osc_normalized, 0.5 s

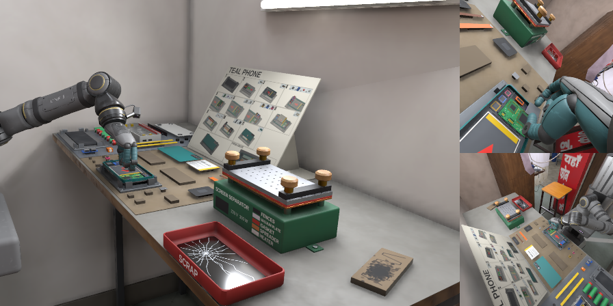R 422 -29 39, 1 -6 -100, 0 -100 6, 8, tips 14 25 90, 15 53 92, 6 37 59. Base. Camera 98 -946 353, 53 80 -26, 84 -54 4

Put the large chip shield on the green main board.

[-0.001, 0.012, -0.046, 0.005, -0.029, -0.007, 0.85, 0.000, 0.000, 0.000, 0.000, 0.000, 0.000, 0.000, 0.000, 0.000, 0.000, 0.000, 0.000]
